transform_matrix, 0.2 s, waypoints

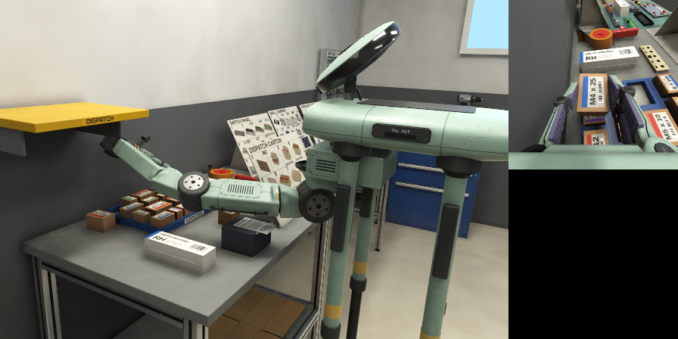R 890 -62 139, -3 -84 -54, -99 9 -8, 47. Base. Camera -152 1085 553, 46 -85 -26, -87 -49 4
matrix: -0.117 -0.992 -0.034 0.890 -0.531 0.092 -0.843 -0.062 0.839 -0.081 -0.537 0.139; gripper: 0.047
base: 0.000 0.000 0.000

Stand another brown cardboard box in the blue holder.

matrix: -0.040 -0.999 -0.024 0.891 -0.614 0.043 -0.788 -0.085 0.788 -0.016 -0.615 0.132; gripper: 0.039
